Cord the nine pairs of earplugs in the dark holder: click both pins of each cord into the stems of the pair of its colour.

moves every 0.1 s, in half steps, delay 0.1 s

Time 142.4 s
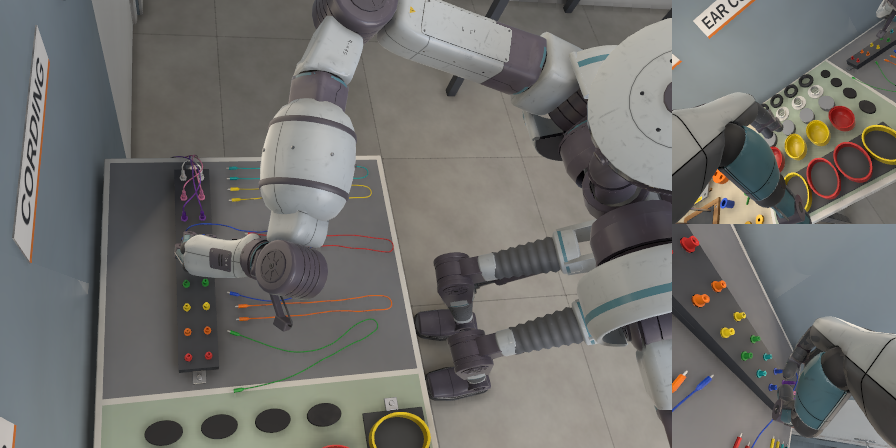C562 R492751362502584555400497507002t524542633i527574635m508554593e541669438 L592705237500600500599500511119t521514652i530370654m506370654e696728210

R546502490446560512500e505494532
R547506491449560519500e505496532
R549506487450562524500
R549504485454562529500e500514524
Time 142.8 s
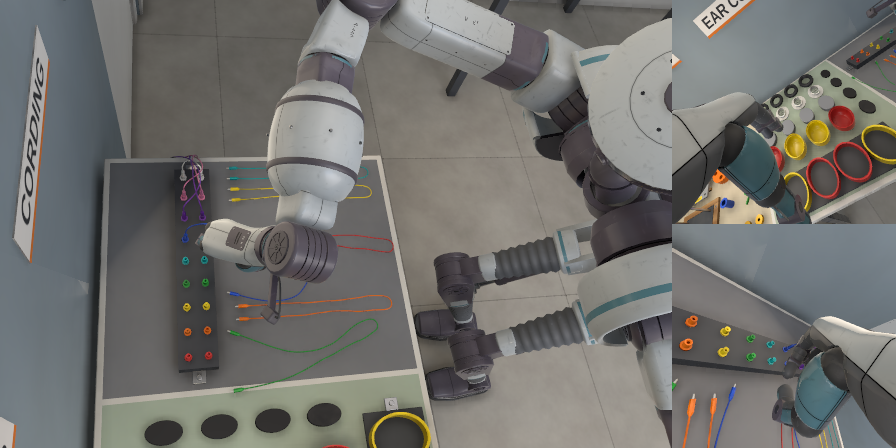C562 R502752358507598516413498550002t524542633i527574635m508554593e542670446 L592705237500600500599500511119t521514652i530370654m506370654e696727210

R551508486458560534500e502494504
R549508485464556536500e504470479
R544506484471552536500e503466463
R538510487479546532500e501472452
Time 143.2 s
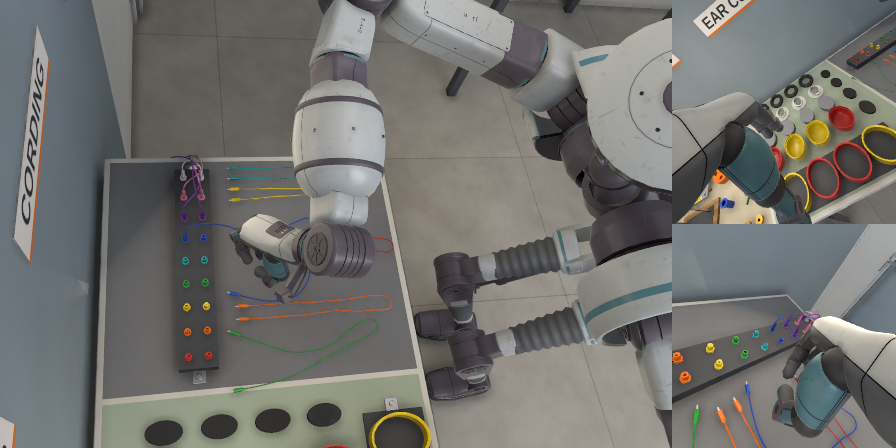C562 R511753353482598488442499581002t524542633i527574635m508554593e542666444 L592705237500600500599500511119t521514652i530370654m506370654e696727210

R531510487484538528500e503468442
R519516489489526519500e501482452
R513520494495516511500e498500467
R506516499e497510483
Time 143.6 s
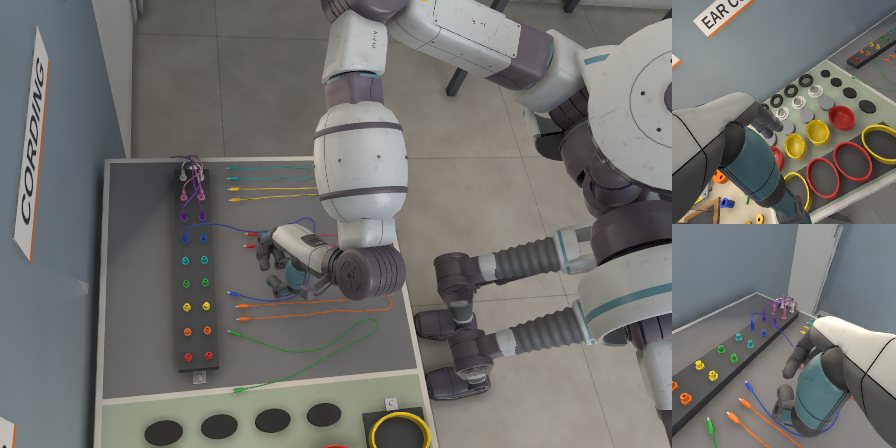C562 R516756351462591484463500593002t524542633i527574635m508554593e542663434 L593705237500600500599500511119t521514652i530370654m506370654e696727210

hold
R500500500500500500500
hold
hold
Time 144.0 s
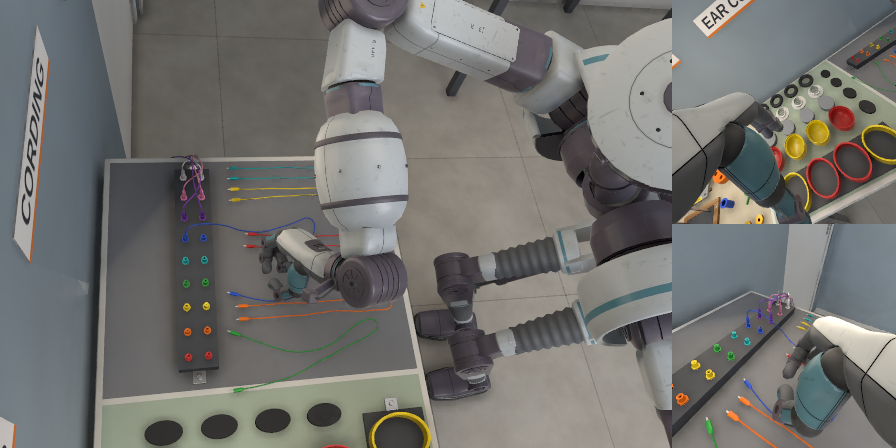C562 R517757351461591485465500594002t524542633i527574635m508554593e542664434 L592705237500600500599500511119t521514652i530370654m506370654e696727210

R494502498500504500500
R489504495500510500500
R484506494500516500500
R483506493500520500500
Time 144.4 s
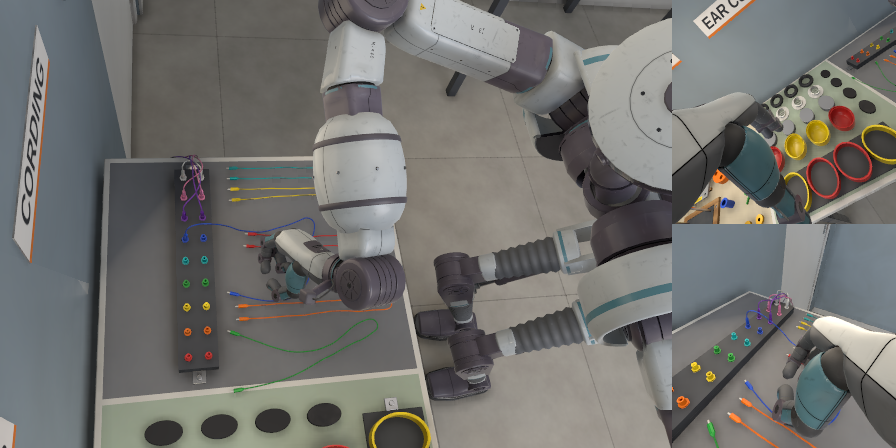C562 R515758350460591487469500595002t524542633i527574635m508554593e541665431 L593705237500600500599500511119t521514652i530370654m506370654e696727210

R480506494500524500500
R478508493500526500500
R474510492500530500500
R471510490502532501500
